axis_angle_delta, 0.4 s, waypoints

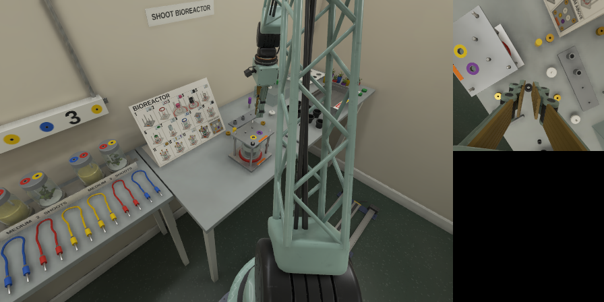R 572 -536 177, 0 -1 -100, 82 -57 1, 16. Base. Camera 41 155 738, 54 -48 -69, -67 -74 0

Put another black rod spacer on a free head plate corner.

position: -1.8 4.8 3.9; rotation: 0.47 0.33 -0.82 0.9; gripper: 1.3
base: 0.0 0.0 0.0
